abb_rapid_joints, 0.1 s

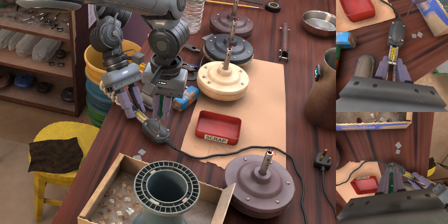R joints 99 -3 -122 74 -60 18 78, 515 23 110, 0 0 -100, -100 -3 0, 13. L joints 68 49 -116 118 -8 -41 -93, 431 103 22, 52 -37 -77, -58 -81 0, 25. Torso joints 488. Camera 642 -720 782, -11 74 -66, 97 23 9
T_ROB_R: MoveAbsJ [99.2,-3.3,-122.4,73.9,-60.4,17.5,77.8], vmax, fine, tool0;
T_ROB_R: g_MoveTo 12.5;
T_ROB_L: MoveAbsJ [67.5,48.6,-115.8,117.6,-7.5,-40.8,-93.1], vmax, fine, tool0;
T_ROB_L: g_MoveTo 25.1;
Set_torso [487.8];

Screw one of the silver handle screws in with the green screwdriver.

T_ROB_R: MoveAbsJ [102.2,-4.7,-127.2,75.5,-55.3,20.8,55.2], vmax, fine, tool0;
T_ROB_R: g_MoveTo 0.3;
T_ROB_L: MoveAbsJ [67.5,48.5,-115.7,117.5,-7.5,-40.8,-93.2], vmax, fine, tool0;
T_ROB_L: g_MoveTo 0.0;
